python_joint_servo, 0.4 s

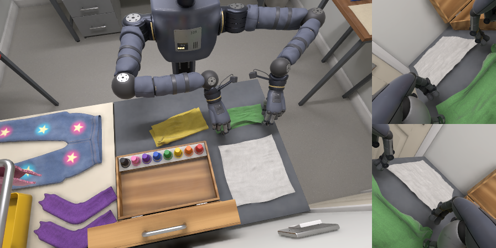R joints 96 11 -95 106 50 -78 86, 515 92 45, 13 4 -99, 95 26 14, 35, tips 15 22 124, 24 71 126, 7 71 125, -10 41 66, -21 39 60. L joints 106 79 -106 127 61 -54 48, 500 290 45, 13 -2 -99, -97 18 -13, 35, tips 15 -22 124, 24 -72 126, 6 -72 125, -10 -41 66, -22 -39 59. Torso joints 515. Base. Camera 855 -103 863, -41 5 -91, 14 99 -1
right.servo_j([1.684, 0.189, -1.659, 1.843, 0.874, -1.365, 1.498])
right.gripper.move(0.035)
right.move_thumb(0.015, 0.022, 0.124)
right.move_index(0.024, 0.071, 0.126)
right.move_middle(0.007, 0.071, 0.125)
right.move_ring(-0.010, 0.041, 0.066)
right.move_little(-0.021, 0.039, 0.060)
left.servo_j([1.851, 1.372, -1.846, 2.218, 1.058, -0.950, 0.846])
left.gripper.move(0.035)
left.move_thumb(0.015, -0.022, 0.124)
left.move_index(0.024, -0.072, 0.126)
left.move_middle(0.006, -0.072, 0.125)
left.move_ring(-0.010, -0.041, 0.066)
left.move_little(-0.022, -0.039, 0.059)
torso.move(0.515)
base.move(0.000, 0.000, 0.000)

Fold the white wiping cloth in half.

right.servo_j([1.698, 0.190, -1.642, 1.844, 0.895, -1.377, 1.488])
right.move_index(0.023, 0.072, 0.125)
right.move_middle(0.006, 0.071, 0.125)
left.servo_j([1.866, 1.372, -1.831, 2.216, 1.087, -0.968, 0.830])
left.move_thumb(0.015, -0.021, 0.124)
left.move_little(-0.021, -0.039, 0.059)
